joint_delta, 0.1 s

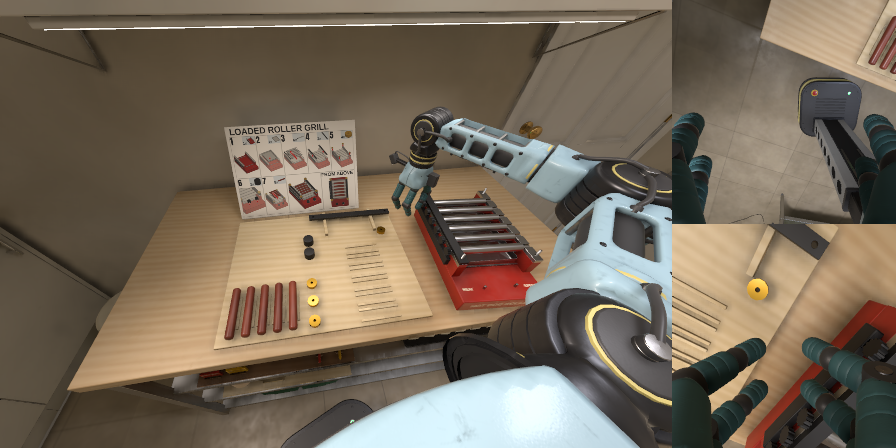R joints 97 79 -95 94 -88 92 -86, 450 -449 141, -1 0 -100, 19 -98 -1, 25, tips 19 -21 131, 19 21 131, -19 21 131, -19 -21 131. L joints 6 126 23 106 134 -103 117, 350 339 387, 0 0 -100, 0 -100 0, 112, tips 19 66 131, 19 -66 131, -19 -66 131, -19 66 131. Torso joints 719. Base. Head -28 46. Camera 124 -39 560, 61 -33 -72, -48 -88 0

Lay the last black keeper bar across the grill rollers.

R481343476364510453258501t500500500i500499500m500499500r500500500 L502500500500501498500500 B500500500
